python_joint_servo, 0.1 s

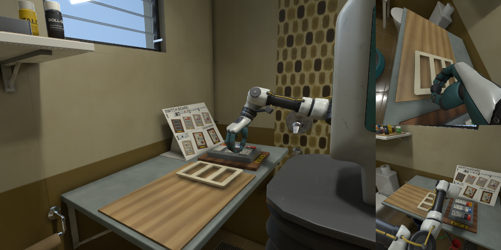R joints 10 61 102 90 -79 -48, 426 -402 114, 1 0 -100, 51 86 0, 18, tips 16 32 123, 24 65 125, 6 65 125, -10 43 56, -22 42 51. Torso joints 365. Base. Camera 52 448 393, 59 -79 -18, -81 -59 -4
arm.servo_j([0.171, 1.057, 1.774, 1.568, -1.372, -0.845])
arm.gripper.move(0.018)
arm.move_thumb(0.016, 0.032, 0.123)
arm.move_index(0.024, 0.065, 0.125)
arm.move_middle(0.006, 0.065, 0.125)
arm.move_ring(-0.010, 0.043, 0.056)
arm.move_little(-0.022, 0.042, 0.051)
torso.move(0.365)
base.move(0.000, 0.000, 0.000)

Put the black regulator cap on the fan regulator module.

arm.servo_j([0.182, 1.065, 1.694, 1.461, -1.251, -0.674])
arm.gripper.move(0.003)
arm.move_thumb(0.017, 0.050, 0.117)
arm.move_index(0.023, 0.057, 0.123)
arm.move_middle(0.006, 0.056, 0.122)
arm.move_ring(-0.010, 0.042, 0.056)
arm.move_little(-0.021, 0.041, 0.051)
